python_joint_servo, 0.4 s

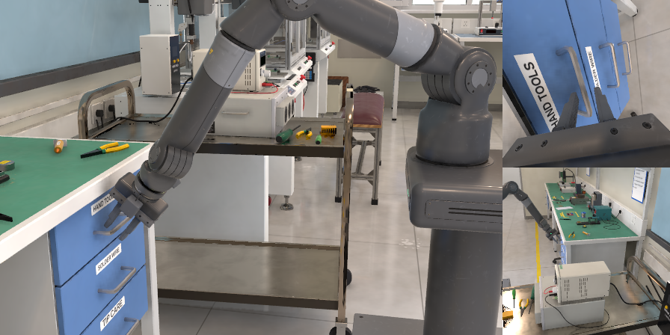R joints -34 60 -16 93 -102 12 42, 748 203 43, 63 -14 -77, -77 1 -63, 31. Camera 200 1349 520, 21 -94 -27, -98 -21 0
arm.servo_j([-0.599, 1.050, -0.278, 1.618, -1.780, 0.213, 0.737])
arm.gripper.move(0.031)

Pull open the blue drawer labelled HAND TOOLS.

arm.gripper.move(0.000)
